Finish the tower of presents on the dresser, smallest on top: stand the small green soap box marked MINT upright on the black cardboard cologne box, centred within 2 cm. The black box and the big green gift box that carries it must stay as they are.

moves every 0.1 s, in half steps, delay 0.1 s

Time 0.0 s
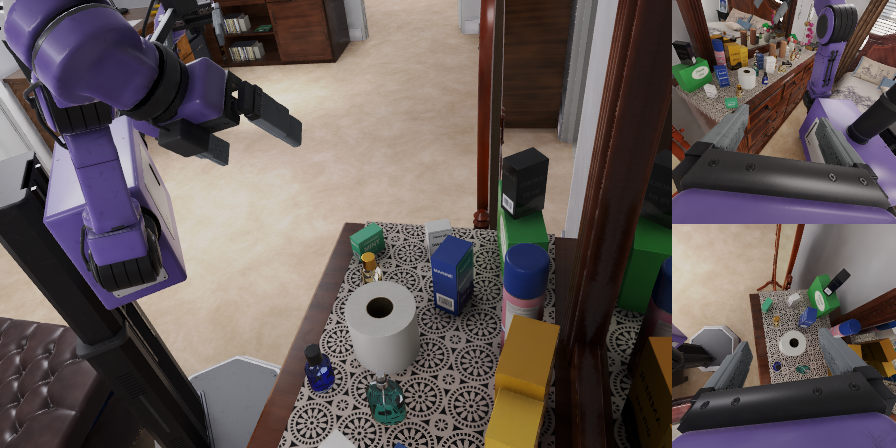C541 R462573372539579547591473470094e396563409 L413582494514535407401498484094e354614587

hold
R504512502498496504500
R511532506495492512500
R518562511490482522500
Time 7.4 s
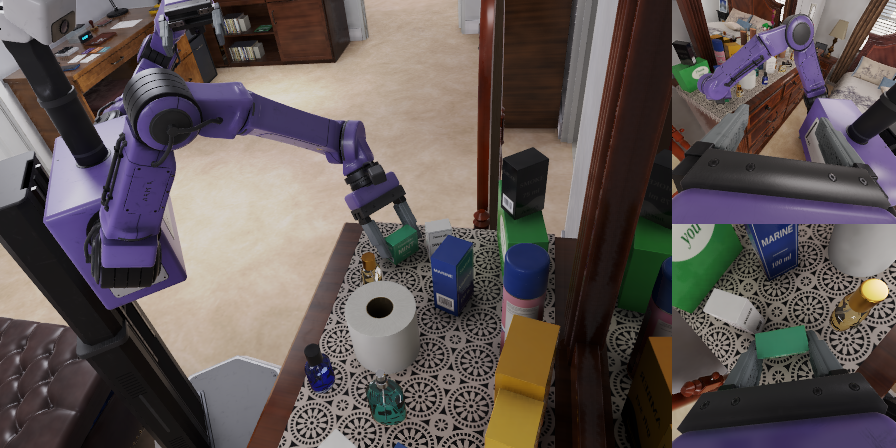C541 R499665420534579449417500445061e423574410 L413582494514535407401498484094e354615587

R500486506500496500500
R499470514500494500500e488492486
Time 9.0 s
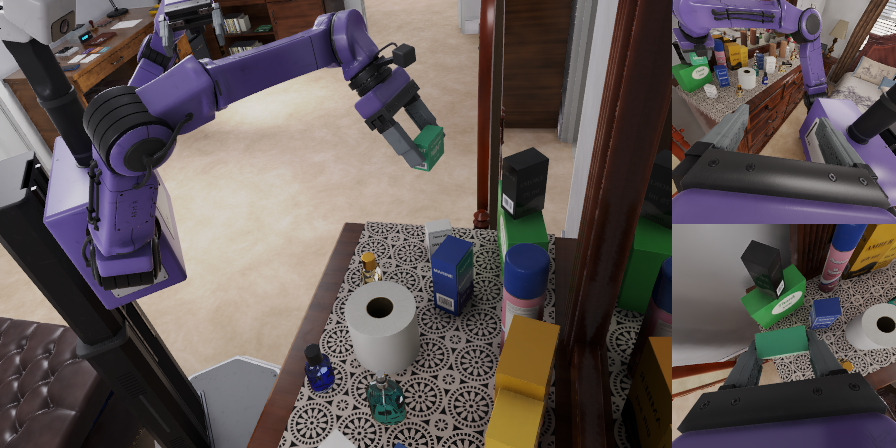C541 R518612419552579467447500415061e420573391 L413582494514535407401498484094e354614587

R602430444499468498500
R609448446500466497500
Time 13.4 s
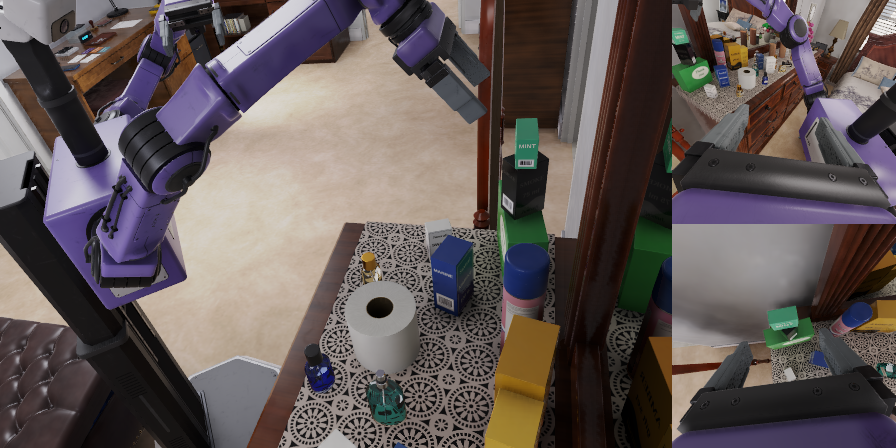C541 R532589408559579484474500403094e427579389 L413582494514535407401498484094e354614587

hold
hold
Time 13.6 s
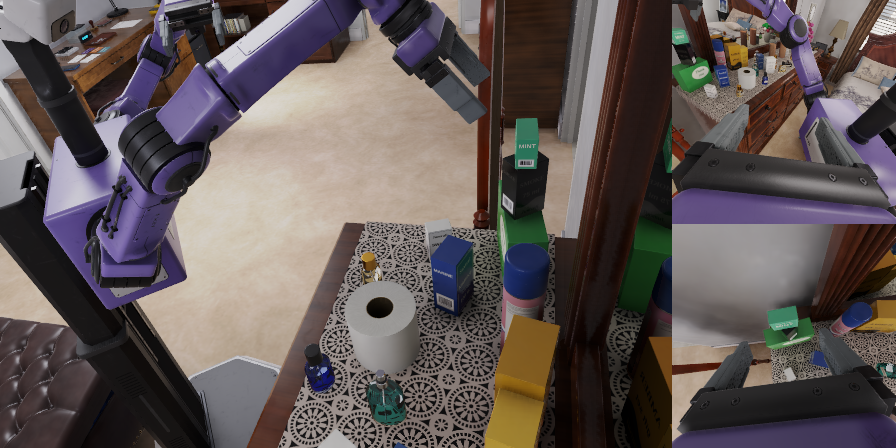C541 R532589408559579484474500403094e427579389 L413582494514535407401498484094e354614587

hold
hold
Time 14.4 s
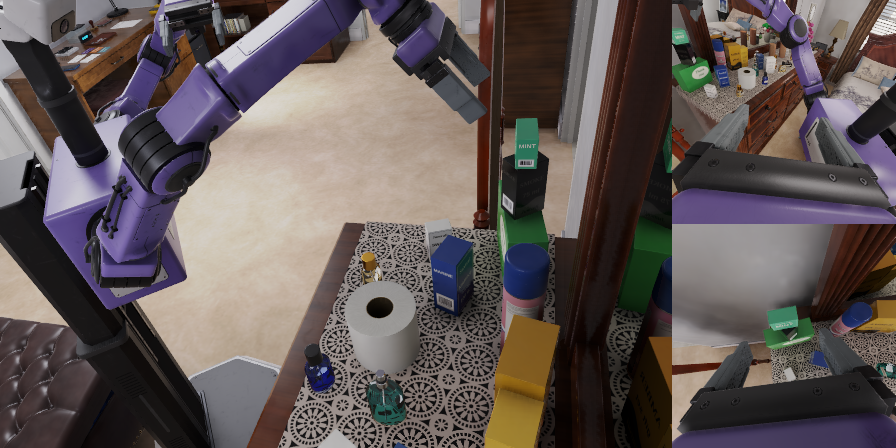C541 R532589408559579484474500403094e427579389 L413582494514535407401498484094e354614587

done
